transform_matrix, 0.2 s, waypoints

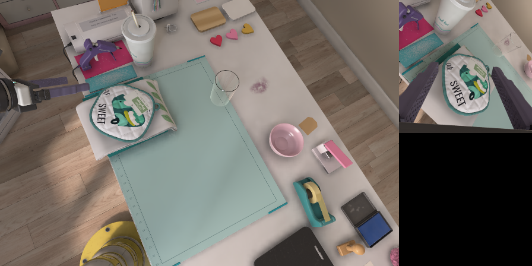R 498 157 234, 69 -45 -57, -18 -87 47, 80. Camera 248 -164 828, 35 -2 -93, 27 -95 13
matrix: 0.704 -0.182 0.687 0.498 0.217 -0.865 -0.452 0.157 0.677 0.467 -0.569 0.234; gripper: 0.080

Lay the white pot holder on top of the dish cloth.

matrix: 0.708 -0.180 0.683 0.494 0.220 -0.863 -0.455 0.157 0.672 0.472 -0.571 0.242
